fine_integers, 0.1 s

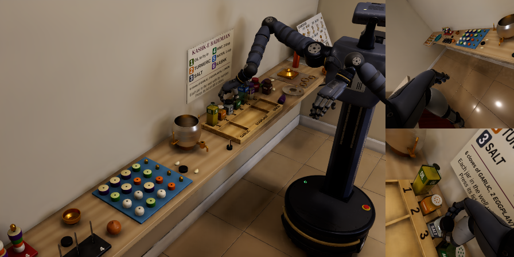R 293 -584 104, -9 -6 -99, 53 -85 0, 35, tips 15 21 124, 24 70 125, 6 72 125, -10 43 56, -22 42 51. L 545 15 367, 0 0 -100, -93 37 0, 96, tips 15 12 123, 21 -106 124, 4 -106 125, -13 -107 122, -28 -104 102. Base. Camera 2028 465 1192, -68 -51 -53, -60 80 1
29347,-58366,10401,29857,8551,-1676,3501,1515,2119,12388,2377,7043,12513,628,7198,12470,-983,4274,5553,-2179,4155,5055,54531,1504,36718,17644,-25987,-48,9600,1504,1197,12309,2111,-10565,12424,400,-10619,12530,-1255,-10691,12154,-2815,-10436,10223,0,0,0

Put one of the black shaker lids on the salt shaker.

29355,-58365,10432,29851,8546,-1673,1995,1615,3319,12188,2277,6543,12413,628,6598,12370,-1011,4254,5572,-2141,4156,5055,54549,1524,36703,17677,-25965,-53,9600,1502,1197,12309,2111,-10565,12424,400,-10619,12530,-1256,-10691,12154,-2817,-10436,10223,-12,0,-5
